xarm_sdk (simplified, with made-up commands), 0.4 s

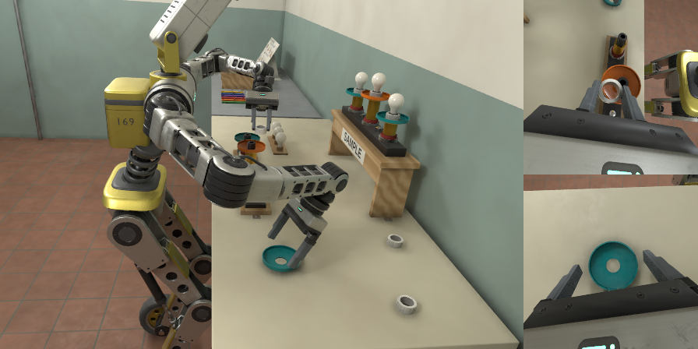R 335 -372 42, -51 -13 -85, -26 97 1, 110. L 329 114 185, -6 -66 -75, -100 9 0, 38. Base. Camera 153 -1155 618, 13 89 -43, 99 -12 7
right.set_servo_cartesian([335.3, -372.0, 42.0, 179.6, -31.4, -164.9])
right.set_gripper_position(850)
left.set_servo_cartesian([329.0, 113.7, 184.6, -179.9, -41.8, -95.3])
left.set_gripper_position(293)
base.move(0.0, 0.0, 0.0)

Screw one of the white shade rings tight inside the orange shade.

right.set_servo_cartesian([336.2, -371.3, 41.6, 179.9, -31.3, -165.1])
left.set_servo_cartesian([296.6, 84.5, 167.7, -180.1, -42.0, -105.0])
left.set_gripper_position(198)
base.move(0.1, -0.1, 0.0)
